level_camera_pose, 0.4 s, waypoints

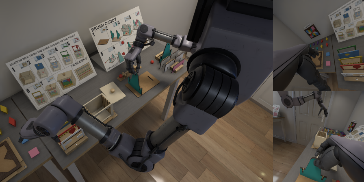R 39 845 801, 18 89 -42, -76 -15 -64, 10, tips 15 34 124, 21 59 125, 5 59 125, -12 43 56, -28 40 51. L -322 737 344, 0 100 0, 94 0 -33, 96, tips 15 12 123, 26 -105 124, 5 -106 125, -16 -106 122, -40 -102 103. Base. Camera 1828, 4 79 61, 100 -5 0
R510711450518589458424485436010t500500500i500500500m500500500r500500500l500500500 L419684336500600500594500467096t500500500i500500500m500500500r500500500l500500500 B500500500

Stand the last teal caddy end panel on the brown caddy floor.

R511702456510596473418493444020t500495500i500505500m500505500r500498508l501498508
